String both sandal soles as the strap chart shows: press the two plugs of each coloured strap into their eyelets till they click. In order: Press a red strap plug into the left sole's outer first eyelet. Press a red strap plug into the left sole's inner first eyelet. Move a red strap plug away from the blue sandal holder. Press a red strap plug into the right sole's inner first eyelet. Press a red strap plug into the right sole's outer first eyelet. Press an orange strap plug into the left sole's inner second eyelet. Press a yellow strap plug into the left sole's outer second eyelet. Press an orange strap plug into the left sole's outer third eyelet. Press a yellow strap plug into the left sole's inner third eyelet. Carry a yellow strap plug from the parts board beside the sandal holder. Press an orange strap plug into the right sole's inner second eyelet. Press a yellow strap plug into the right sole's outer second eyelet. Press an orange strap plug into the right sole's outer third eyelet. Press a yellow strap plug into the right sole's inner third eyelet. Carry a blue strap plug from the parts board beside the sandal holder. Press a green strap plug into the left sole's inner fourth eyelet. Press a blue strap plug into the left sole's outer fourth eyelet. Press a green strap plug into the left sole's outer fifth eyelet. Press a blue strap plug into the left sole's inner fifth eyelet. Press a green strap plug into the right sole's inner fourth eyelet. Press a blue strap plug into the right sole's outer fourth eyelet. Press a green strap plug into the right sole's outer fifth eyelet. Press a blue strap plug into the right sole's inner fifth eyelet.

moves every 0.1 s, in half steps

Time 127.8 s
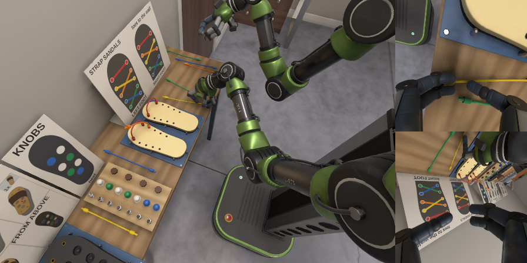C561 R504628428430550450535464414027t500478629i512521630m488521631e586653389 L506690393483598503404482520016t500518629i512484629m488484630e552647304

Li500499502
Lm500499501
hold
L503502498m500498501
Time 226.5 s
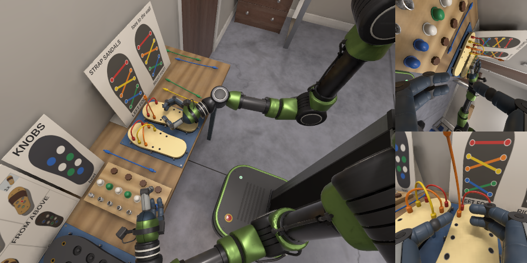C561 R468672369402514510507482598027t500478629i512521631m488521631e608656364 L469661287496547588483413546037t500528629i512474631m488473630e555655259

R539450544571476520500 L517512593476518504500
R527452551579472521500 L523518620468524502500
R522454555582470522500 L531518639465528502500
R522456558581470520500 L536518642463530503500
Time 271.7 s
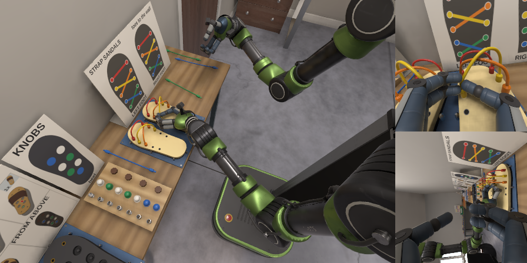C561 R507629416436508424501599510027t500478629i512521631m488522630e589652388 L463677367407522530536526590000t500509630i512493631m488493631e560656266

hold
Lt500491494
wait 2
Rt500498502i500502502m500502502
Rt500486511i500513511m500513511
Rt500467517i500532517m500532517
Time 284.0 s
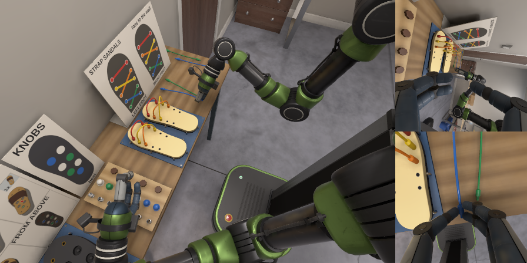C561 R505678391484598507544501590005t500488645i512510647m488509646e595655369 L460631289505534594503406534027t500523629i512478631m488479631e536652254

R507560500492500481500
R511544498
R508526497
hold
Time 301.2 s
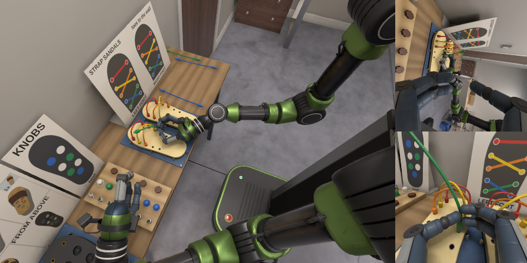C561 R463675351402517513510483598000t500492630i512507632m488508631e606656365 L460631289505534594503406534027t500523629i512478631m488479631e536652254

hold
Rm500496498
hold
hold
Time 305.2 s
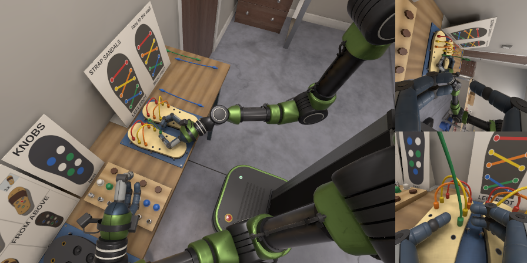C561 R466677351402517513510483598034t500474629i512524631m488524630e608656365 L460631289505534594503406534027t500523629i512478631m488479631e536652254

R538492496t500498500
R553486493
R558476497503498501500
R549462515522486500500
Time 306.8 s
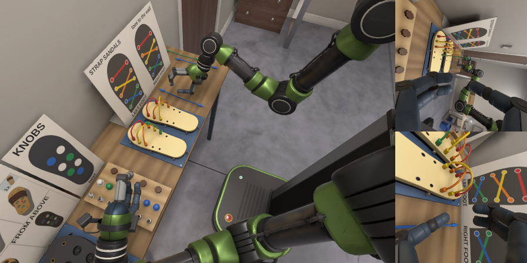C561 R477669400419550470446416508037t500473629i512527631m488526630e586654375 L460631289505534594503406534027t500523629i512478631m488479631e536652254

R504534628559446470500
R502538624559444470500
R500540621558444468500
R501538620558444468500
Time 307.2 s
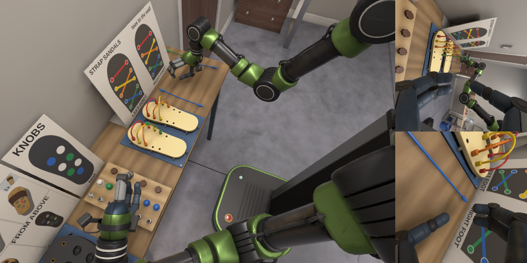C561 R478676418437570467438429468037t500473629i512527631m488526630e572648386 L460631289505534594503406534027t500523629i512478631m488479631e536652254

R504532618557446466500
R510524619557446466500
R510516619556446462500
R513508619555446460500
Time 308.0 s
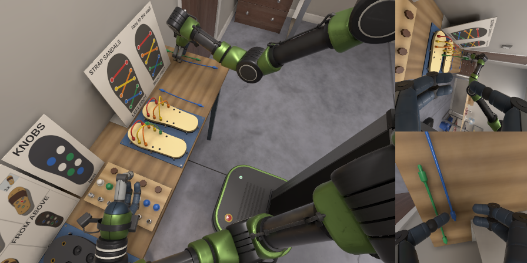C561 R483681460490600498463494407037t500473629i512527631m488526630e554635397 L460631289505534594503406534027t500523629i512478631m488479631e536652254

R503508544523480484500
R501510523513488491500
hold
hold
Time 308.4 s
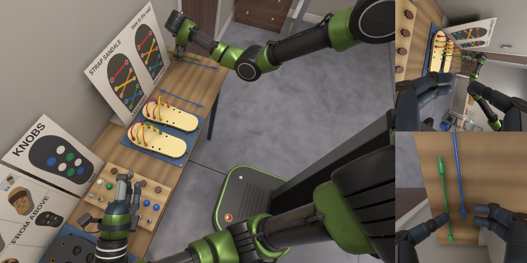C561 R483683464496600505470503405037t500473629i512527631m488526630e552634398 L460631289505534594503406534027t500523629i512478631m488479631e536652254

hold
R502518496501498502500t500504500i500496500m500496500
R504534492501496502500t500505500i500495500m500495500
R506546491i500495500
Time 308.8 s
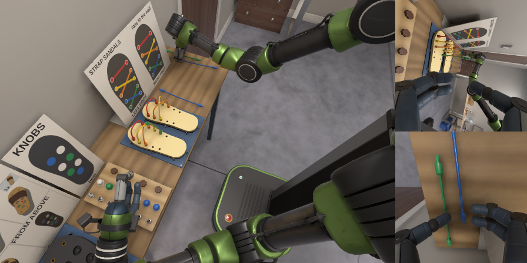C561 R483686463496600505471504404030t500476629i512523631m488523630e553634397 L460631289505534594503406534027t500523629i512478631m488479631e536652254

R504540495500496500500t500505500i500495500m500495500
R502530499t500505500i500495500m500495500
R502520499i500495500m500495500
R502510499t500505500i500495500m500495500
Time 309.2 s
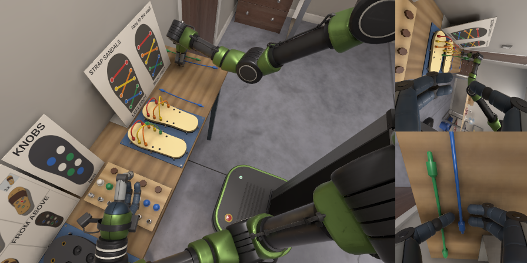C561 R483691463496600505472504404020t500481629i512518630m488518630e554635397 L460631289505534594503406534027t500523629i512478631m488479631e536652254

R502504499t500505500i500495500m500495500
Ri500496500m500495500
Rt500504500i500496500m500495500
Rt500504501i500496501m500495501
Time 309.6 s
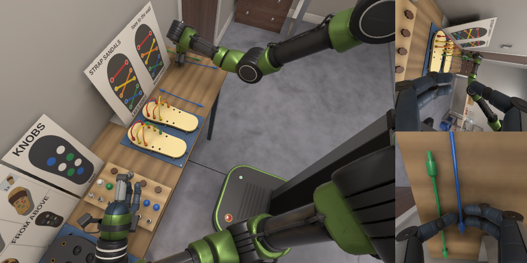C561 R483692463496600505472504404009t500486629i512513630m488512630e554635397 L460631289505534594503406534027t500523629i512478631m488479631e536652254

Rt500504501i500496501m500495500
R502498499t500504501i500496501m500495500
R503490498t500504500i500495500m500494499
R502478499t500505500i500495500m500495500
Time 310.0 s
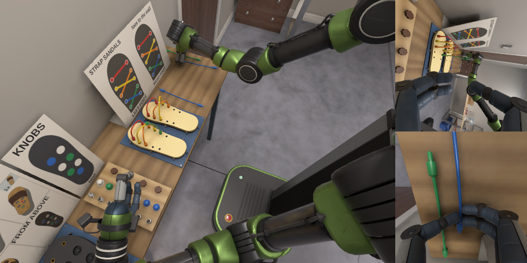C561 R483691463496600505472504404001t500490630i512509631m488507631e554635397 L460631289505534594503406534027t500523629i512478631m488479631e536652254

R503462501t500505500i500495500m500500499
R503448501t500501499i500494499m500501499
R504442499i500494499m500501499
R502456499i500493498
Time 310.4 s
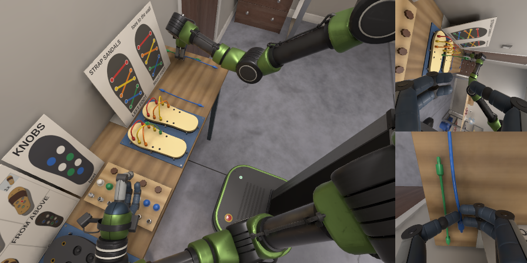C561 R483684463495600505472504404001t500490631i512506632m488509631e554635397 L460630289505534594503406534027t500523629i512478631m488479631e536652254

R502476499t500503498i500498498m500499499
R502492499t500506497i500497497m500497498
Ri500498498
Rt500505498
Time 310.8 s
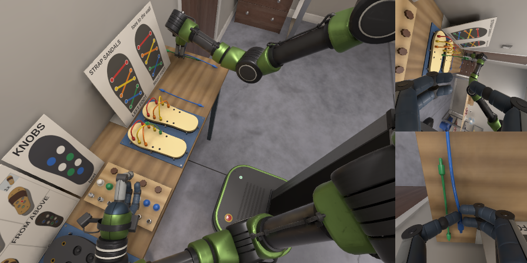C561 R483681463496600505472504404000t500491630i512506632m488509630e553635397 L460631289505534594503406534027t500523629i512478631m488479631e536652254

Ri500497498m500498499
hold
hold
hold
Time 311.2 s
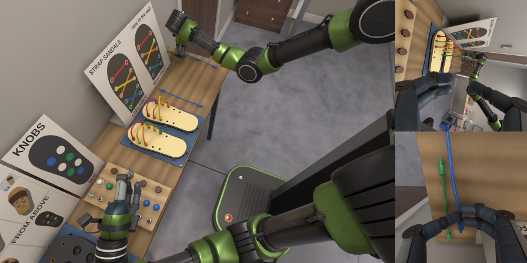C561 R483681463496600505472504404000t500491630i512507632m488509630e553635397 L460631289505534594503406534027t500523629i512478631m488479631e536652254

hold
hold
hold
hold
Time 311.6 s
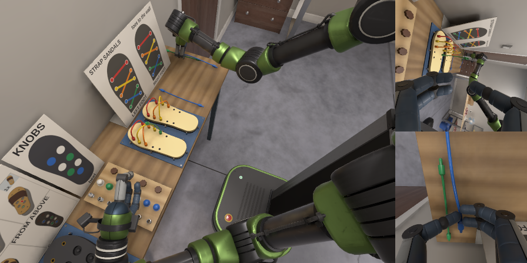C561 R483681463496600505472504404000t500491630i512507632m488509630e553635397 L460631289505534594503406534027t500523629i512478631m488479631e536652254

hold
hold
hold
R513482494497508509500
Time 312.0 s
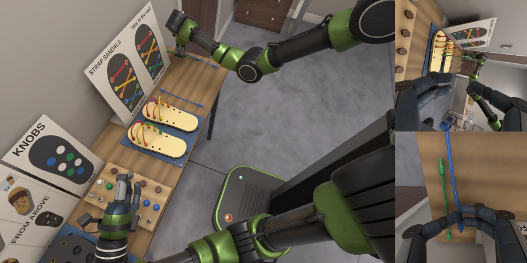C561 R483681463496600505472503404000t500491630i512507632m488509630e553635397 L460631289505534594503406534027t500523629i512478631m488479631e536652254

R522466483491514523500
R514456457484518544500
R494456427479518562500
R463450402476512572500t500505497m500497499
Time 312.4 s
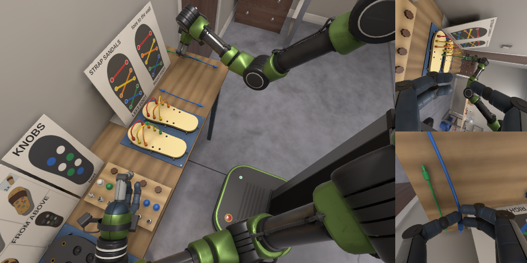C561 R483674455470595498464487408000t500491630i512507632m488509630e561641394 L460630289505534594503406534027t500523629i512478631m488479631e536652254

R440444389474504573500i500495498
R425438382475498567500t500506496i500495497m500496498
R422438381475494563500
R424436380474492558500t500507496i500494497m500496498
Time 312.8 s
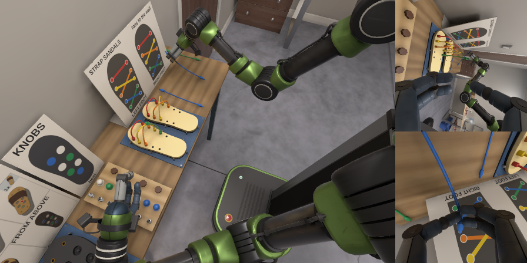C561 R470664435436576486474462411000t500491630i512506631m488508630e569647386 L460631289505534594503406534027t500523629i512478631m488479631e536652254

R428434379475490556500
R432430377473490552500
R437430374471488551500
R443428372468488548500
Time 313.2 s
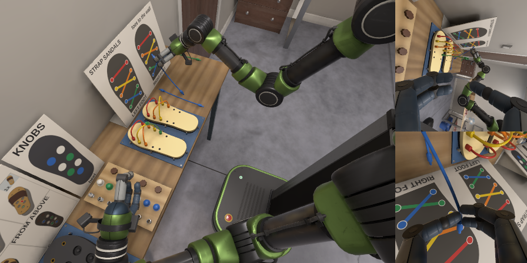C561 R458652414418550472494443418000t500492630i512506632m488508630e573649380 L460631289505534594503406534027t500523629i512478631m488479631e536652254

R449428370466486547500
R458426369463486545500
R464428368460486541500
R470424366457486541500
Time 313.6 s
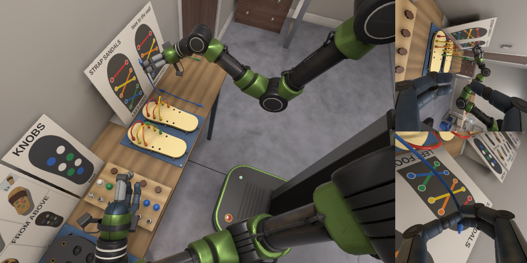C561 R450639391412520458516428432000t500492630i512506632m488508630e576651376 L460631289505534594503406534027t500523629i512478631m488479631e536652254

R476424364456484539500
R485424363451484538500
R490424364447482536500
R499426363440482533500
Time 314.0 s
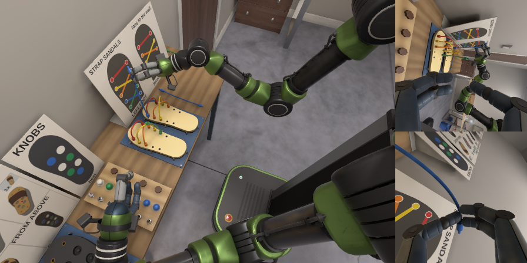C561 R447625367415488449537418457000t500492630i512506632m488508630e578652371 L460631289505534594503406534027t500523629i512478631m488479631e536652254

R507426363434482530500
R515430365427482528500
R520438368422480524500
R523452381419482519500
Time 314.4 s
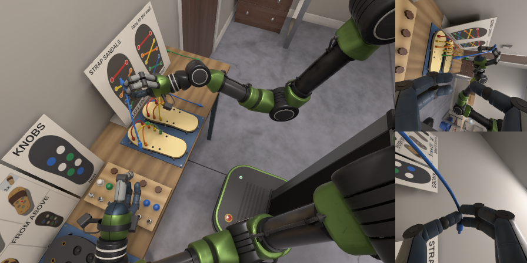C561 R449613344425454453553415498000t500492630i512506632m488508630e581653366 L460631289505534594503406534027t500523629i512478631m488479631e536652254

R525464394419484512500
R526484410417486505500
R525498423418488500500
R524520436417492495500
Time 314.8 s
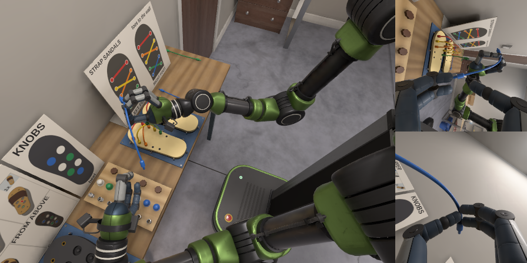C561 R453609329429434476554427542000t500492630i512506632m488508630e585654363 L460631289505534594503406534027t500523629i512478631m488479631e536652254

R524538446418494490500
R522564454419500484500
R521584464419504480500
R523606473423510475500
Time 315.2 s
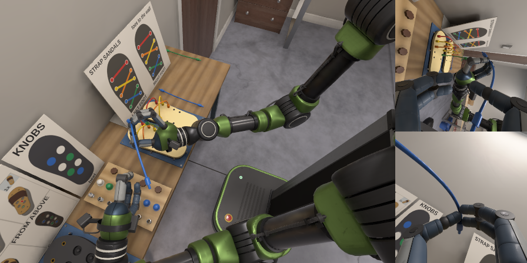C561 R456621322423437508548450572000t500492630i512506632m488508630e589655360 L460631289505534594503406534027t500523629i512478631m488479631e536652254

R525622483428514472500
R529632493434520470500
R532638500437526470500
R536640510441534470500
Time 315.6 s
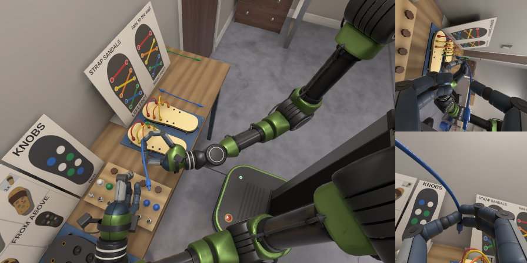C561 R460644322417461539551472582000t500492630i512506632m488508630e591655358 L460631289505534594503406534027t500523629i512478631m488479631e536652254

R536642517445540469500m500496498
R529630529447548471500
R521616539445556472500
R496580548451554480500
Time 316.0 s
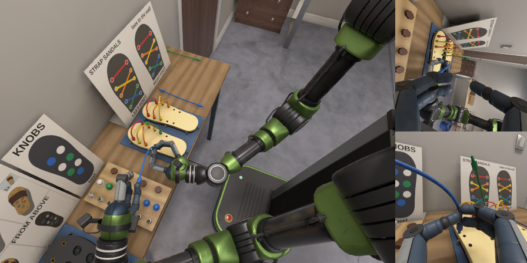C561 R465667327428491569569487571000t500492630i512506632m488507630e587654353 L460631289505534594503406534027t500523629i512478631m488479631e536652254

R473548552459546486500
R460522551473530492500
R464510543483516497500
R481506529
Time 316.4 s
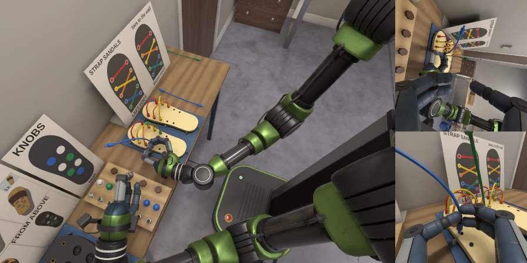C561 R459672336441506581580494559000t500492630i512506632m488507630e578651348 L460631289505534594503406534027t500523629i512478631m488479631e536652254

R493502514
hold
hold
hold
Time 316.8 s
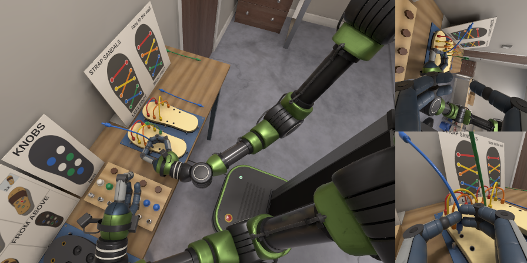C561 R459672337441506581580494559000t500492630i512506632m488507630e577650348 L460631289505534594503406534027t500523629i512478631m488479631e536652254

hold
Rt500504497i500496497m500497498
Rt500503498i500497498m500498499
hold
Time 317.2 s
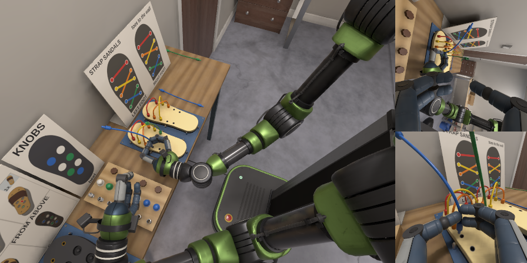C561 R458672337441506581580494559000t500492630i512506631m488508630e577651348 L460631289505534594503406534027t500523629i512478631m488479631e536652254

hold
Rm500498499
hold
hold
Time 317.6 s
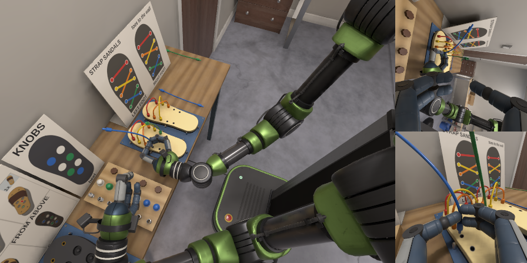C561 R458672337441506581580494559000t500492630i512506631m488508631e577651348 L460631289505534594503406534027t500523629i512478631m488479631e536652254

hold
hold
hold
hold
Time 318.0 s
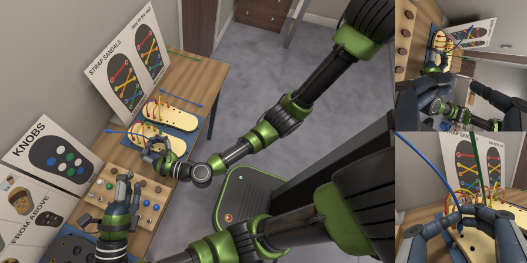C561 R458672337441506581580494559000t500492630i512506631m488508631e577651348 L460631289505534594503406534027t500523629i512478631m488479631e536652254

hold
hold
hold
hold
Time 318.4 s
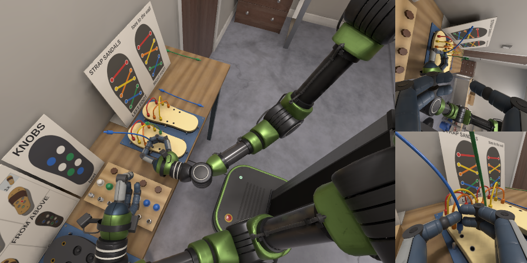C561 R458672337441506581580494559000t500492630i512506631m488508631e577651348 L460631289505534594503406534027t500523629i512478631m488479631e536652254

hold
hold
hold
hold
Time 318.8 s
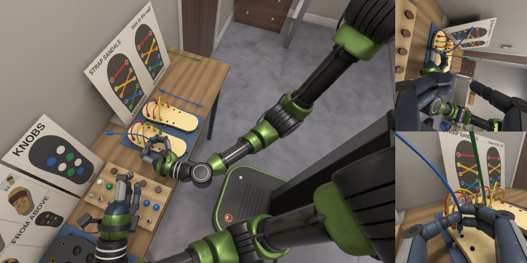C561 R458672337441506581580494559000t500492630i512506631m488508631e577651348 L460631289505534594503406534027t500523629i512478631m488479631e536652254

hold
hold
hold
hold
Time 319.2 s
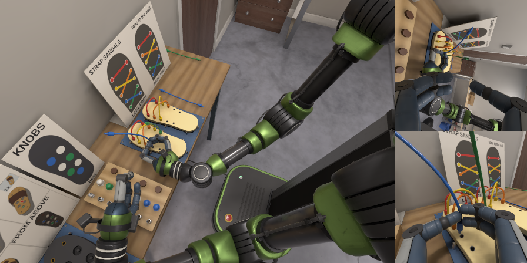C561 R458672337441506581580494559000t500492630i512506631m488508631e577651348 L460631289505534594503406534027t500523629i512478631m488479631e536652254

hold
hold
hold
R503500501508500494500
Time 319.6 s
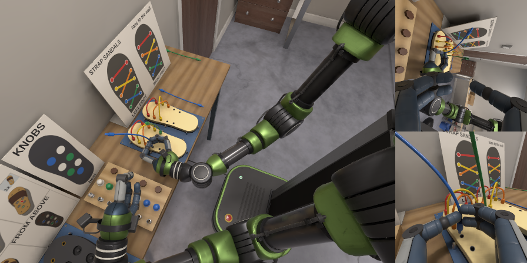C561 R458672337441506581580494559000t500492630i512506631m488508631e577651348 L460631289505534594503406534027t500523629i512478631m488479631e536652254

R504502499515500490500
R505504497518502488500
R503504498517502489500
R503506501
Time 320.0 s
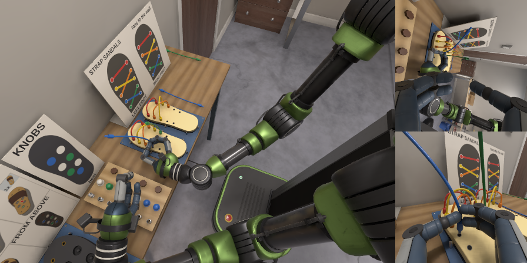C561 R459673336442502581580483557000t500492630i512506631m488508631e576650347 L460631289505534594503406534027t500523629i512478631m488479631e536652254

R501508502
R502508503
R502506503
R502506503
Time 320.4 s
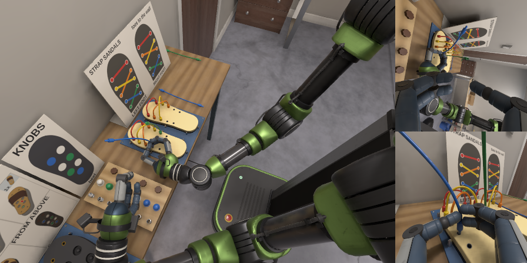C561 R459674337442502582580482557000t500492630i512506631m488508631e576650347 L460631289505534594503406534027t500523629i512478631m488479631e536652254

hold
R501504502
hold
hold
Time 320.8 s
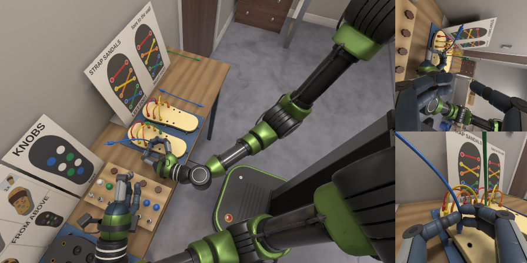C561 R459675337442502582580482557000t500492630i512506632m488508630e576650347 L460631289505534594503406534027t500523629i512478631m488479631e536652254

Rt500504498i500496498
Rm500497499
Rt500505497i500495497
Rm500497498
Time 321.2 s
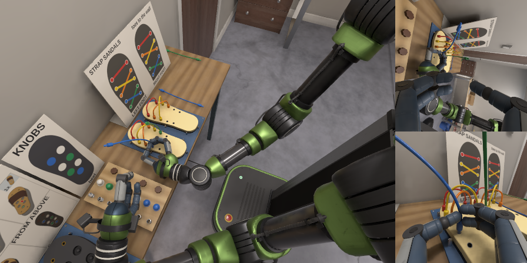C561 R459675337442502582580482557000t500492630i512506631m488508630e576650347 L460631289505534594503406534027t500523629i512478631m488479631e536652254

Rt500506496m500496498
Ri500494497
hold
hold
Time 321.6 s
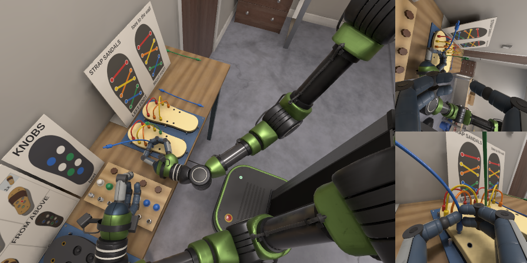C561 R459675337442502582580482557000t500492630i512506631m488508630e576650347 L460631289505534594503406534027t500523629i512478631m488479631e536652254

hold
hold
hold
hold
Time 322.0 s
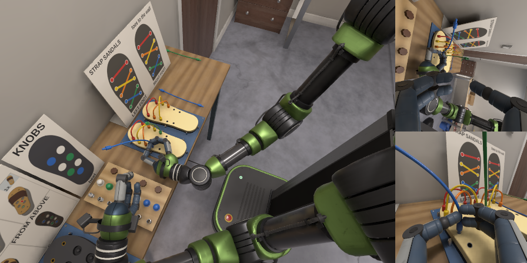C561 R459675337442502582580482557000t500492630i512506631m488508630e576650347 L460631289505534594503406534027t500523629i512478631m488479631e536652254

hold
hold
hold
hold
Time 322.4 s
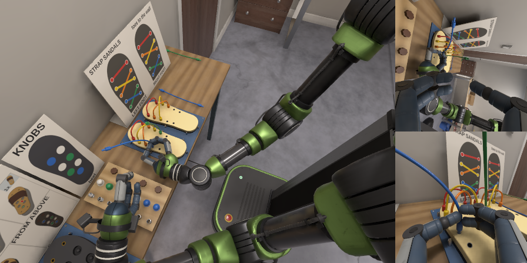C561 R459675337442502582580482557000t500492630i512506631m488508630e576650347 L460631289505534594503406534027t500523629i512478631m488479631e536652254

hold
hold
hold
hold
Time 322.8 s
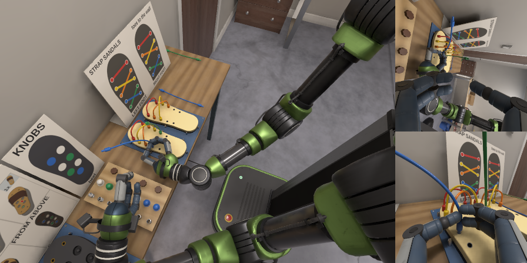C561 R459675337442502582580482557000t500492630i512506631m488508630e576650347 L460631289505534594503406534027t500523629i512478631m488479631e536652254

hold
R503500501t500507496
R504502499
R504504499
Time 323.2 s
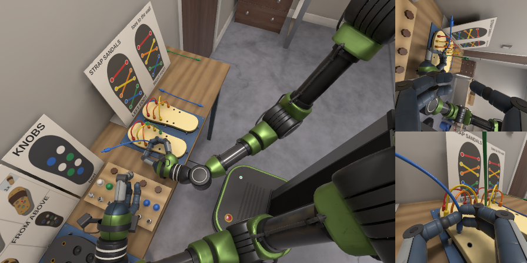C561 R459675337442502582580482557000t500492629i512506631m488508630e576650347 L460631289505534594503406534027t500523629i512478631m488479631e536652254

R503506498
R503506498
R503508498
R504510499
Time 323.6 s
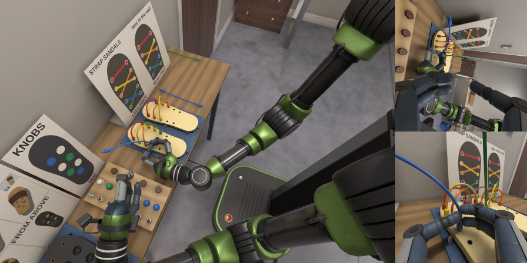C561 R459676336442502582580482557000t500492629i512506631m488508631e575650346 L460631289505534594503406534027t500523629i512478631m488479631e536652254

R503512501
R503514501m500495497
R503516501
R503516501
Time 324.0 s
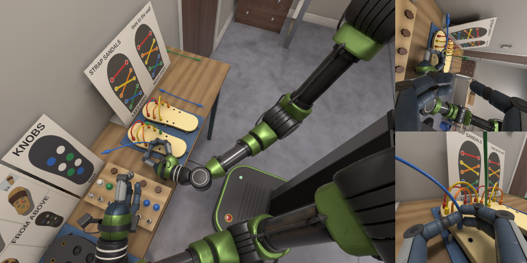C561 R459677336442501582580482557000t500493629i512506631m488509631e575649346 L460630289505534594503406534027t500523629i512478631m488479631e536652254

R504516502
R504516502
hold
R502514503
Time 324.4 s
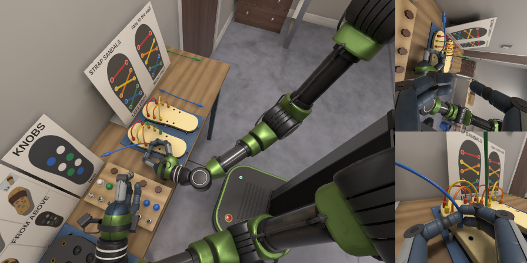C561 R459678336442502582580482557000t500493629i512505631m488509631e575649346 L460631289505534594503406534027t500523629i512478631m488479631e536652254

hold
hold
hold
hold
